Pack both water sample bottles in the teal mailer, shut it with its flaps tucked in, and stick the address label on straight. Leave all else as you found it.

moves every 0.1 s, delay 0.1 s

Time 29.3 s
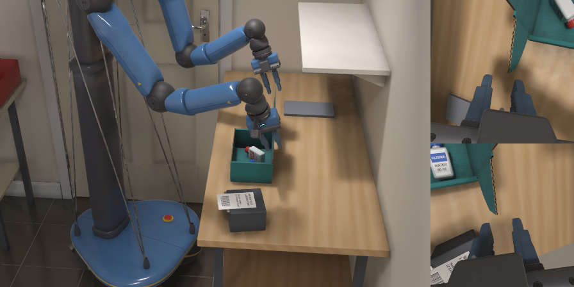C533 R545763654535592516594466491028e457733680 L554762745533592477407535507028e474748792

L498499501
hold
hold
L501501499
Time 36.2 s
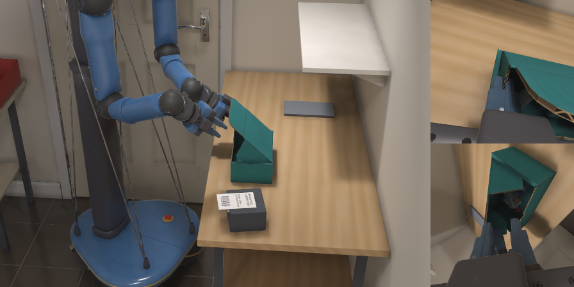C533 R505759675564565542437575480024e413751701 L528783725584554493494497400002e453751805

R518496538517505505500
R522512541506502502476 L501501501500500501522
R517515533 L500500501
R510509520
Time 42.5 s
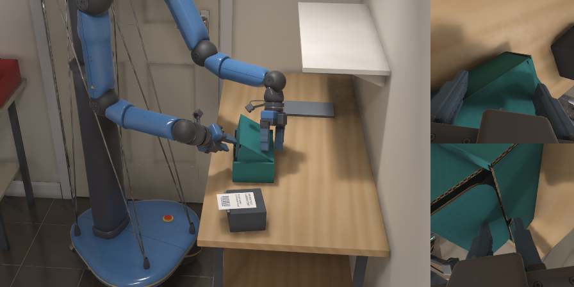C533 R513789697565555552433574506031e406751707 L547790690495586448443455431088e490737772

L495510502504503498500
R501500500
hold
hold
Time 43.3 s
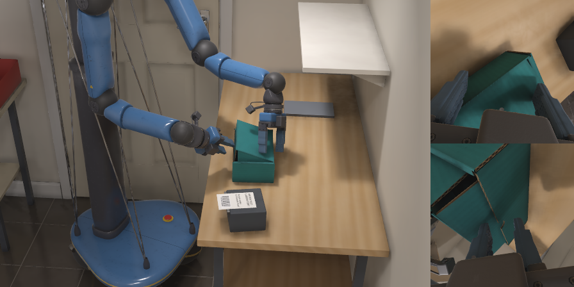C533 R511790696564556552431573506031e405751708 L547792689495588453432463437088e491736770

R479492484488488495500 L503507494509521489500
R489499482478478491500 L503506494508519490500
R495502480473474489500 L502506495506515492500
R496504479471474489500 L502508497504510494500
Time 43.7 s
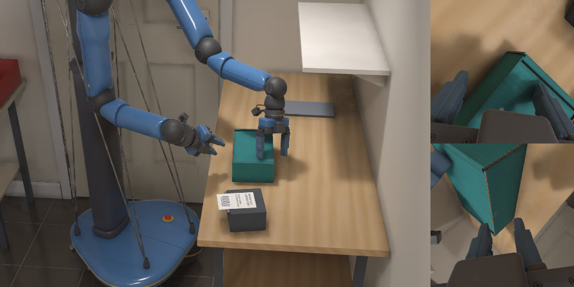C533 R502787690560561552439577482032e405751709 L547794686496594465411481458088e494730763

R497504478471474490500 L502509499503505496500
R497504476471474491500 L501507501
R496503474470474491500 L501495501
R496503473470475491500 L501480505502501497460
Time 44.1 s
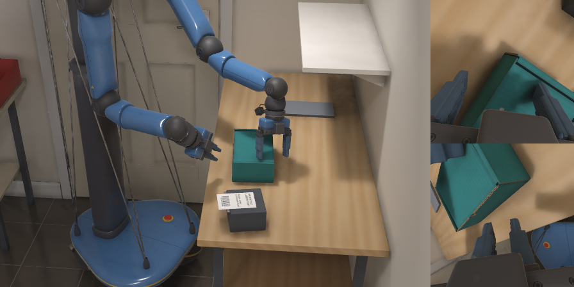C533 R500789680551573545468564431022e409751705 L548793685496595468407485467089e495728760

R496502474472477492500 L497473521503506492460
R495502475474478492500 L492477541504512488460
R494501474473478492500 L489480553505517486500
R495501471471477492500 L489479558507519485500
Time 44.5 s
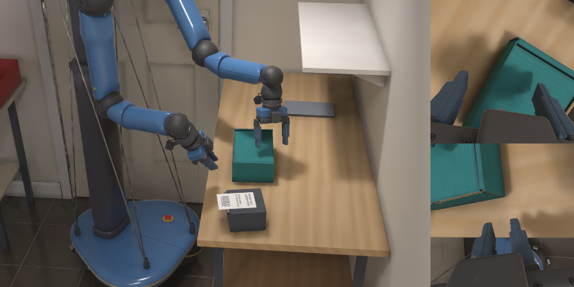C533 R499790668548583529505530405022e410751704 L547785694503596472403496475088e489736767

R496502469469476492500 L491481554507517485500
R497502467468476492500 L492484546506514488500
R497502466468476492500 L495489530504510492500
R496501466468476492500 L498495513502504497460
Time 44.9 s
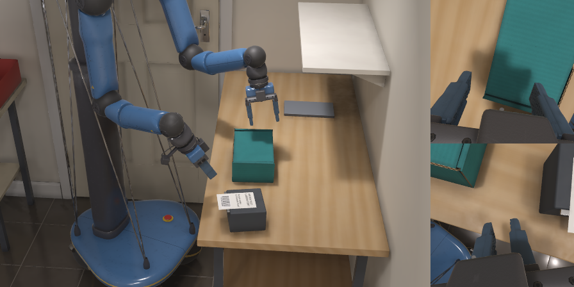C533 R496791655552585508540484410022e409751705 L542776716517596477402518501073e477745782

R496500467469476492500 L500499503501501500460
R497500467469477492500 L500500500500500500460
R497500468468477492500 L500501500500500500460
R497499469468476492500 L500500500500500500470
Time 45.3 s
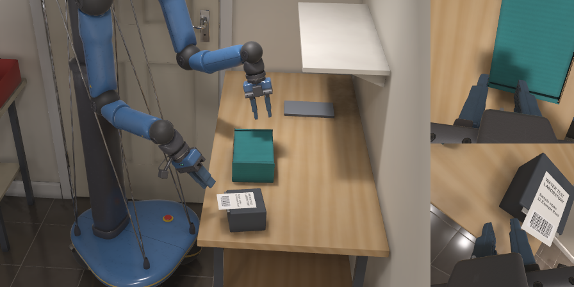C533 R495791642561579491561447441022e407751707 L542775720519596478402521505037e475746783

R497498472471478493500
R498498476475482494500
R499499484483488496500
hold
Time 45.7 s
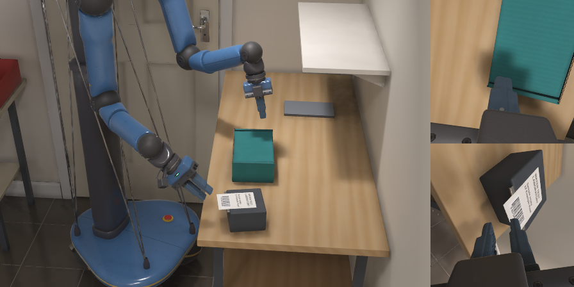C533 R494790629574565482565424492022e408751707 L542775720519596478402521505000e475746783

hold
hold
hold
R500500500
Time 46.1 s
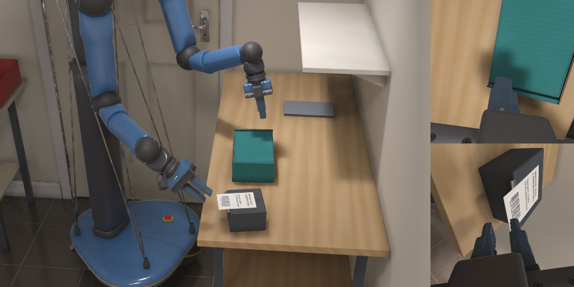C533 R494790626577561481563422505022e408751706 L542775720519596478402521505000e475746783

R504503499
R510506498
R517507497
R521505495
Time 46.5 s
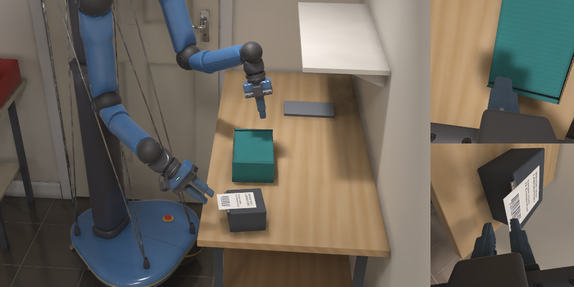C533 R496792626577561481563422505022e409751705 L542775720519596478402521505000e475746783

R519496496
R514488498500501500478
R508490500
R506495500
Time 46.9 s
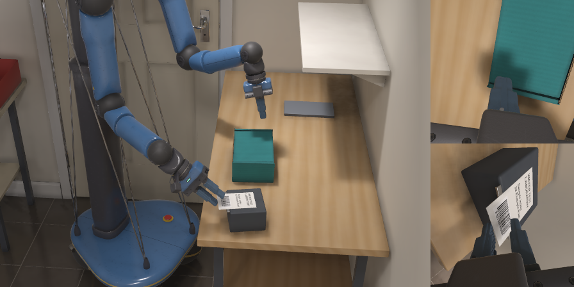C533 R503791624576562480563423505024e412751701 L542775719519596478402521505000e475746783

hold
hold
hold
R498502499500500500500
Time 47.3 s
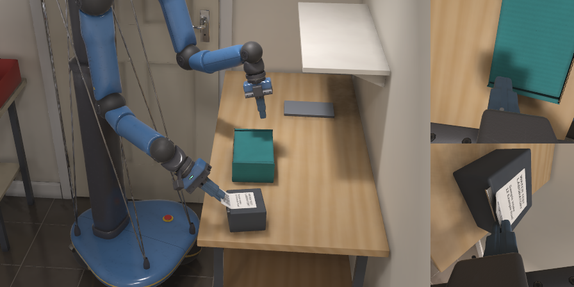C533 R505789624577561480563422505000e412751700 L542775720519596478402521505000e475746783

hold
hold
R499496500
R500489500
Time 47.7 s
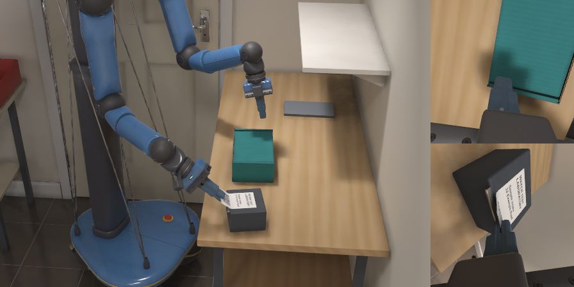C533 R505789624578560480562422505000e412751700 L542775720519596478402521505000e475746784

R502480500
R504473501
R507468501
R508467504
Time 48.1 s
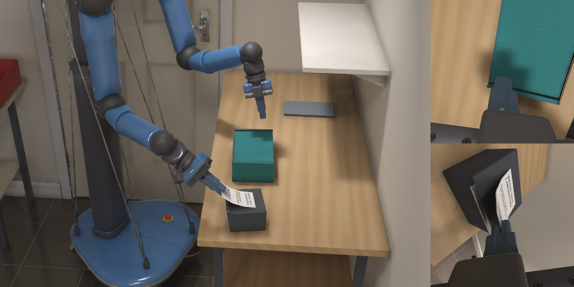C533 R506781624577561480563422505000e413751700 L542775719519596478402521505000e475746783

R510477524500501496500
R511489547500502493500
R511496557500503491500
R511497559500503490500
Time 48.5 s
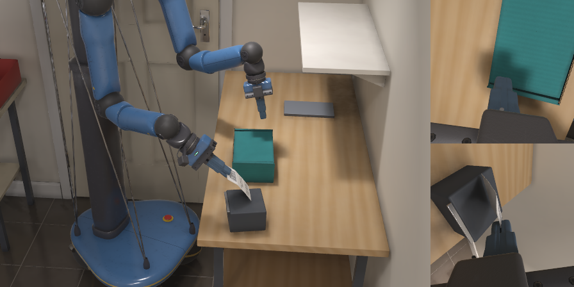C533 R510772634579557479559419504000e409751704 L542775719519596478402521505000e475746783

R511499558500502491500
R511500557500502491500
R511501554501503491500
R511501552501503491500
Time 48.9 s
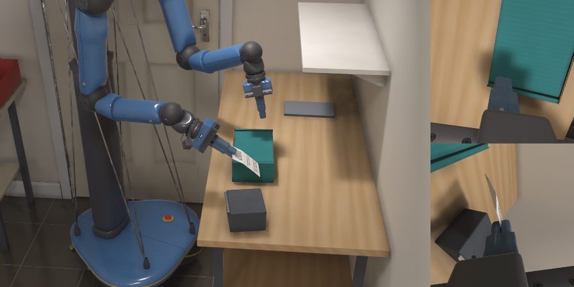C533 R515771660585546475548412502000e395750713 L542775720519596478402521505000e475746783

R510500549500502492500
R509499545500501493500
R508501543501502493500
R509504542501502493500
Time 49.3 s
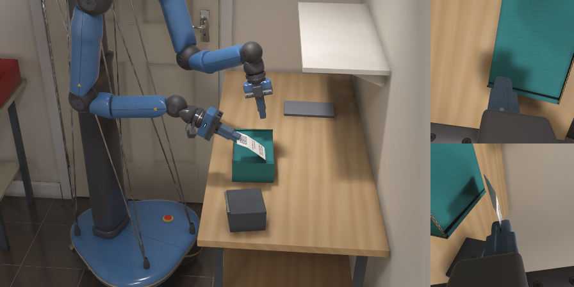C533 R519771679589536472538407500000e388749709 L542775720519596478402521505000e475746783

R509505541500502493500
R507506534500502494500
R505507524500501496500
R502505512500500498500
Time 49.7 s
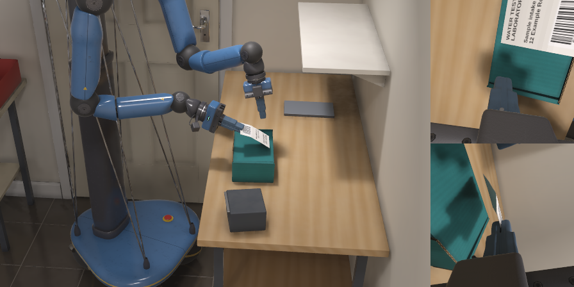C533 R523773699591527469528404499000e391750703 L542775720519596478402521505000e475746783

R500501503
hold
hold
R500510500 L502503492501500502500
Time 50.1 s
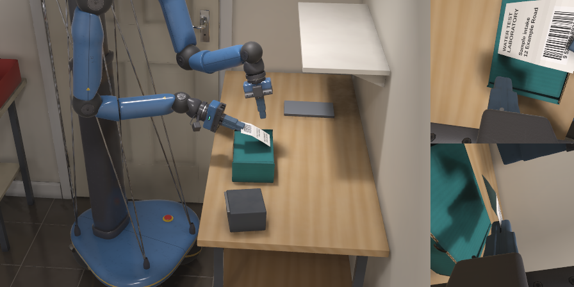C533 R524775702592525469526403499000e393750703 L542775720519596478402521505000e475746783

R500519500 L503506483502500504500
R499522500 L504509475503500505500
R497521499 L503510470504499506500
R496519500 L502512468504499506500
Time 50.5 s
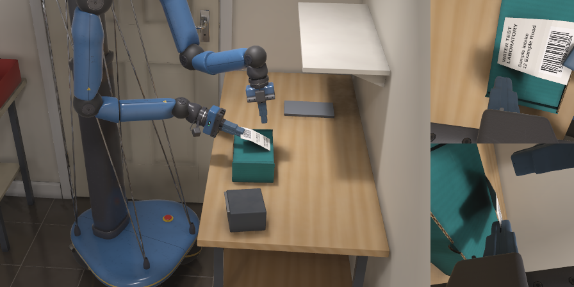C533 R524781702592525469526403499000e394750703 L543777713515597481401516506000e480743778

R495515500 L501515471503500505500
R496510501 L499523481501500504500
R497506501 L498528492500500502500
L498522498
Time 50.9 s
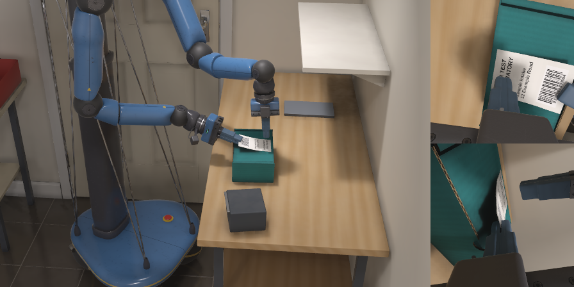C533 R522788702592525469526403499000e394750703 L543785701507599486400508506000e486737768

L499512500
L500508500
R500500499500500500512 L500507500
R500498499
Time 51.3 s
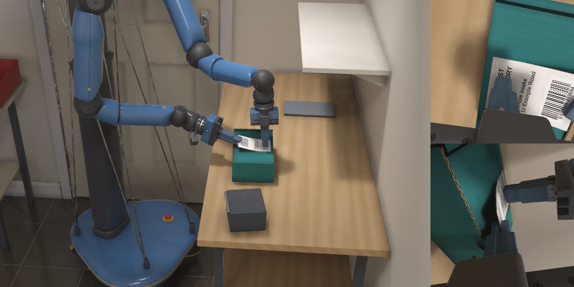C533 R522788702592525469526403499000e394750703 L543791701506599485400507506000e486737768

R500497499
hold
R500499500
hold
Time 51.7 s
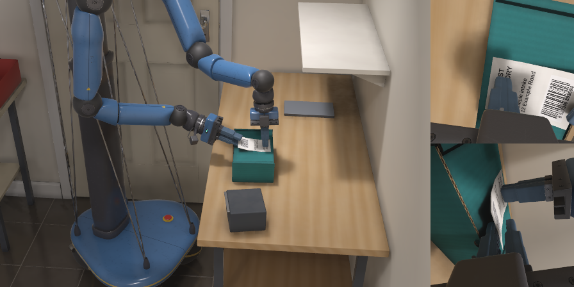C533 R522788702592525469526403499012e393750703 L543792701507599486400507506000e486737768

hold
hold
hold
hold
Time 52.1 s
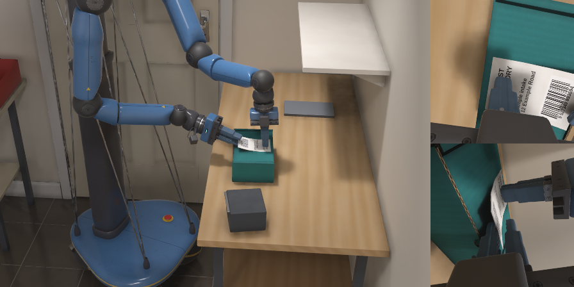C533 R521787702592525469526403499012e393750703 L543792701507599486400508506000e486737768

hold
R502501499
hold
hold
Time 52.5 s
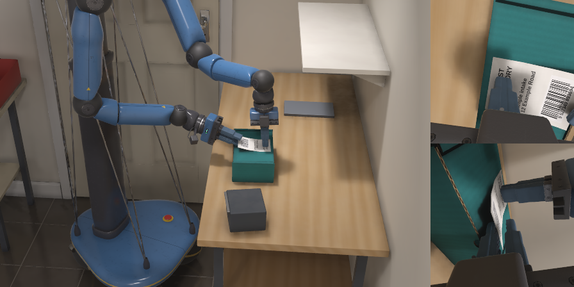C533 R522788702592525469526403499012e393750703 L543792701507599486400508506000e486737768

R501500499
hold
R500500500
R494498502
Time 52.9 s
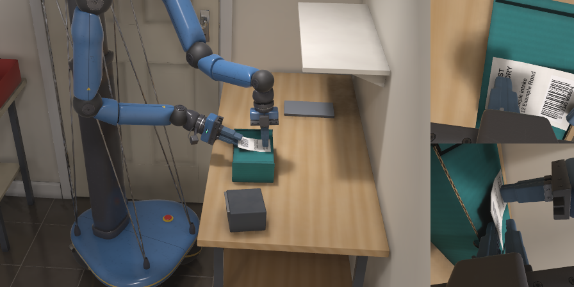C533 R522787702592525469526403499012e393750703 L543792701507599486400508506000e486737768

R486495503 L499503500
R479492500 L494495500
R475489495501500500518 L487488501
R476486484 L479490501500500500500
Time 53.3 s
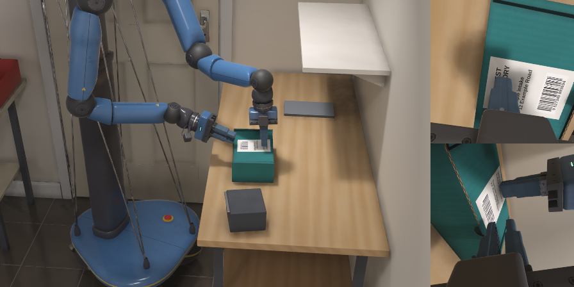C533 R516785703592525469526403499012e388749701 L542791701506599486400507506000e485738768

R480484473 L473499502
R486485464 L480509502
R492487460 L492515501
R496489465 L499512500
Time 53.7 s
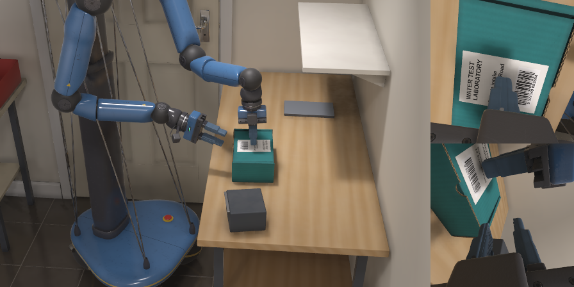C533 R507779689592526469526404498030e376746703 L532791701507599486400507506000e479741771

R499491475 L500503500
R501496486 L496496500
R501499494 L490489500
L481490500
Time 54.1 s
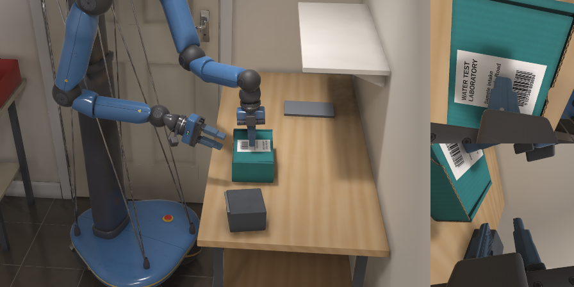C533 R506776681592525469526403498030e375745711 L532792701506599486400507506000e478742772

L475498502
R499499501 L481508502
L492514501
L499511500
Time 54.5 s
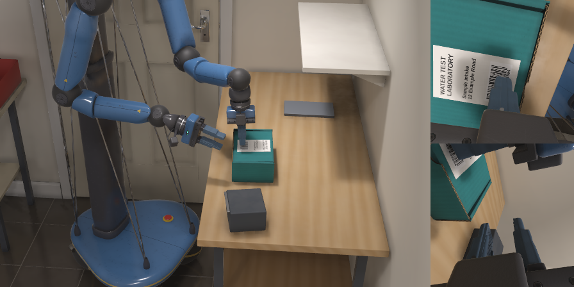C533 R506775680592525469526403498030e375745712 L523792702507599486400507506000e474744775

L501501500500500500540
L501485507499500498500
L501467515497500496500
L500462527495501493500
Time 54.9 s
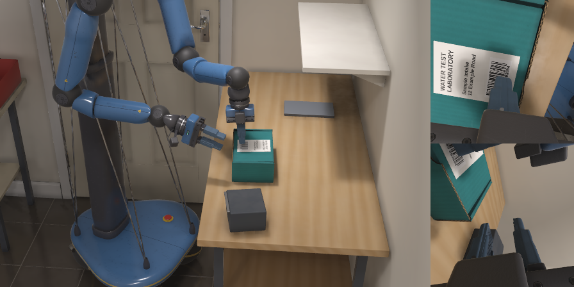C533 R506776680592525469526403498030e375745712 L523788704508598485401509506000e473745776

L500466536494501491500
L500472535494501491500
L501478528495501493500
L501488515498500496500
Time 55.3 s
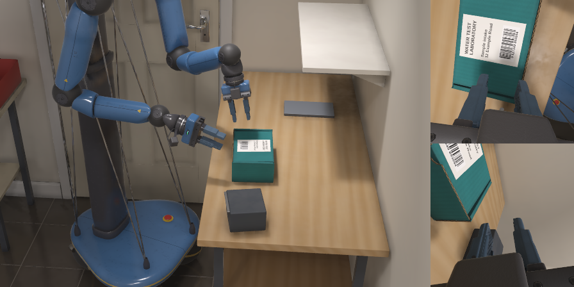C533 R506775681592525469526403498030e375745712 L523774718520595476403522506040e466749788

L501496504
hold
hold
hold
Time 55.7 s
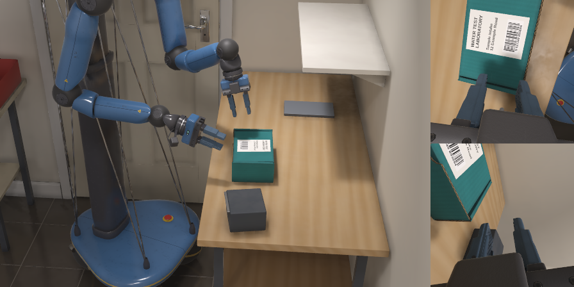C533 R506776680592525469526403498030e375745712 L523772720522594475403524505040e464750791

hold
R499499501 L499500501
R499499501 L500500501
R499500501 L500500501
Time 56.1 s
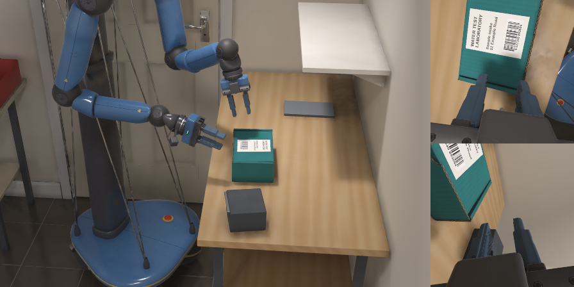C533 R506775681592525469526403498030e375745711 L523772720522594475403524505040e464750791

hold
hold
hold
hold
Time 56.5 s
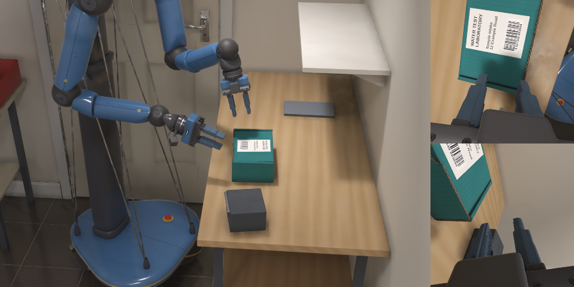C533 R506775681592525469526403498030e375745711 L523772720522594475403524505040e464750791

hold
hold
hold
hold
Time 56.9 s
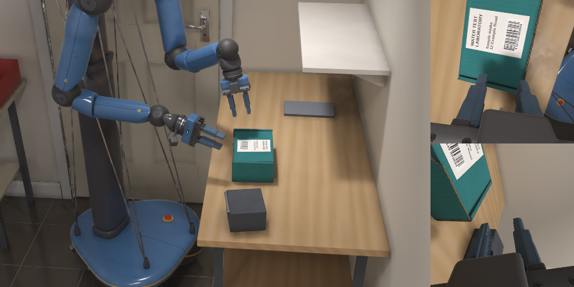C533 R506775681592525469526403498030e375745711 L523772720522594475403524505040e464750791

hold
hold
hold
hold
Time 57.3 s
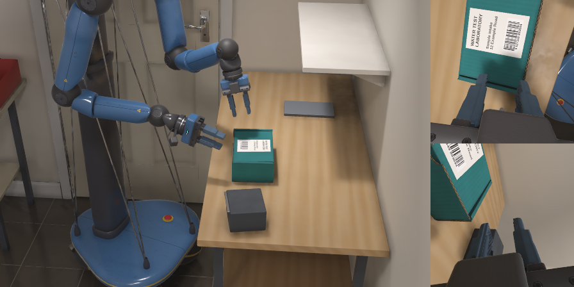C533 R506775681592525469526403498030e375745711 L523772720522594475403524505040e464750791

done
